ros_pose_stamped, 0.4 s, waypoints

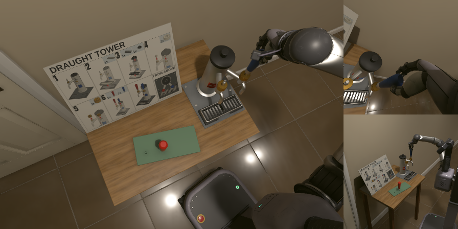R 483 -188 1144, 0 0 -100, 73 -69 0, 29, tips 11 19 104, 21 60 105, 5 61 105, -9 36 47. Base. Camera 371 255 1668, 21 -24 -95, -60 -80 7
pose: {position: {x: 0.4833, y: -0.1880, z: 1.1442}, orientation: {x: -0.919, y: -0.395, z: 0.001, w: 0.001}}
gripper: {position: 0.0294}
thumb: {thumb_x: 0.0106, thumb_y: 0.0185, thumb_z: 0.1041}
index: {index_x: 0.0209, index_y: 0.0603, index_z: 0.1053}
middle: {middle_x: 0.0054, middle_y: 0.0607, middle_z: 0.1048}
ring: {ring_x: -0.0089, ring_y: 0.0358, ring_z: 0.0468}
base: {forward: 0.0000, left: 0.0000, turn_left: 0.000}

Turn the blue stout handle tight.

pose: {position: {x: 0.4828, y: -0.1885, z: 1.1443}, orientation: {x: -0.620, y: -0.785, z: -0.002, w: 0.001}}
gripper: {position: 0.0359}
thumb: {thumb_x: 0.0119, thumb_y: 0.0143, thumb_z: 0.1041}
index: {index_x: 0.0200, index_y: 0.0639, index_z: 0.1052}
middle: {middle_x: 0.0053, middle_y: 0.0630, middle_z: 0.1048}
ring: {ring_x: -0.0089, ring_y: 0.0348, ring_z: 0.0508}
